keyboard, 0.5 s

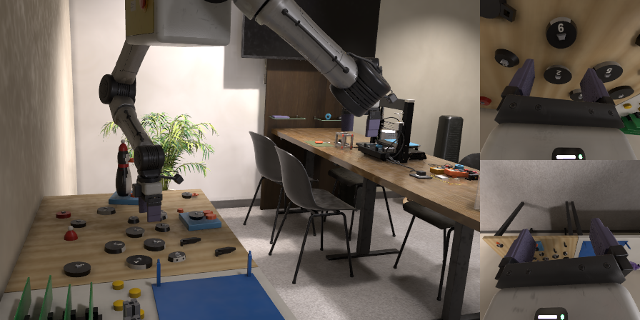R 358 187 1311, 0 100 0, 45 0 -89, 94. L -259 462 1296, 0 100 0, 46 0 -89, 80. Base. Camera 1323, 1 22 98, 100 -4 0

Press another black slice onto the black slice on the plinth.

L> a31 f12 s20 q1
